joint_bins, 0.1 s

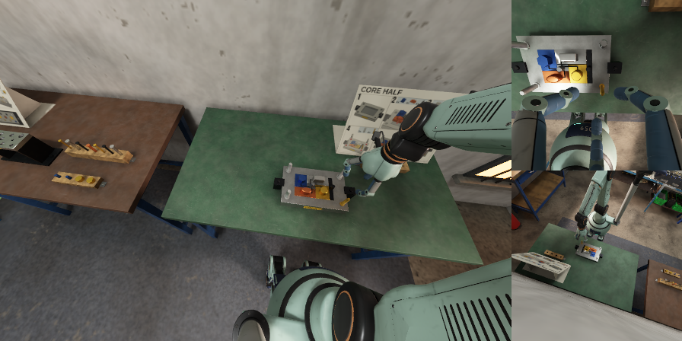R joints 14 0 128 6 43 101, 331 -71 1012, 3 4 -100, -49 -87 -5, 60, tips 0 -38 147, 33 19 147, -33 19 147. Torso joints 274. Base. Camera 38 220 1506, 49 7 -87, 15 -99 0

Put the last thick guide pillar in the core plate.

done
